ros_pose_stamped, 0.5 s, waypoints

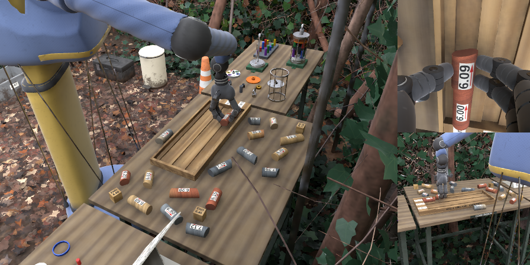R 690 -131 55, 11 -6 -99, -87 49 -13, 28, tips 0 -25 176, 15 25 178, -15 25 178. Base. Camera 605 -1410 953, -3 79 -61, 100 1 -4
pose: {position: {x: 0.6897, y: -0.1309, z: 0.0555}, orientation: {x: -0.504, y: 0.861, z: -0.054, w: 0.032}}
gripper: {position: 0.0278}
thumb: {thumb_x: 0.0000, thumb_y: -0.0254, thumb_z: 0.1755}
index: {index_x: 0.0152, index_y: 0.0249, index_z: 0.1778}
middle: {middle_x: -0.0152, middle_y: 0.0249, middle_z: 0.1777}
base: {forward: 0.0000, left: 0.0000, turn_left: 0.000}

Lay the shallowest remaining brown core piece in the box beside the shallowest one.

pose: {position: {x: 0.6930, y: -0.1257, z: 0.0431}, orientation: {x: -0.504, y: 0.861, z: -0.054, w: 0.033}}
gripper: {position: 0.0132}
thumb: {thumb_x: 0.0000, thumb_y: 0.0005, thumb_z: 0.1645}
index: {index_x: 0.0152, index_y: 0.0045, index_z: 0.1705}
middle: {middle_x: -0.0152, middle_y: 0.0047, middle_z: 0.1702}
